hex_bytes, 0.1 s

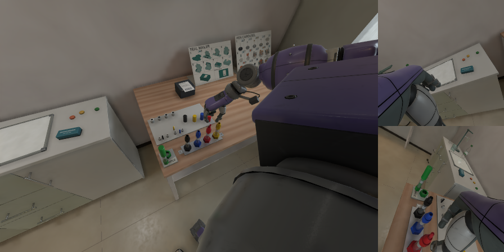R 105 416 383, 1 100 1, -100 1 -6, 15, tips 15 26 124, 15 68 126, 6 44 74, -10 40 66. L -469 134 18, 0 100 0, 71 0 -71, 96, tips 15 12 123, 21 -106 124, 4 -106 125, -13 -107 122. Base. Head -45 50. Camera 578, 0 77 64, 100 0 0

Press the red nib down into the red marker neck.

8067F97FF804803867D5D800800800800800800800800800800800800800800800800800800000800800800800800800800800800800800800800800800800800
